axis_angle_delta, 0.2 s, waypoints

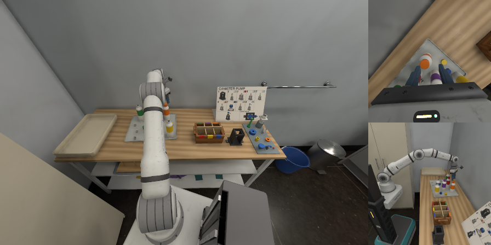R 346 -677 210, -7 -15 -99, -93 37 1, 46. Base. Head -72 43. Camera -50 71 751, 22 -70 -68, -95 -31 0

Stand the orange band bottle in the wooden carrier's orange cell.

position: 1.6 -0.4 0.3; rotation: -0.76 -0.05 0.65 0.8
base: 0.0 0.0 0.0
head: 0.2 0.0
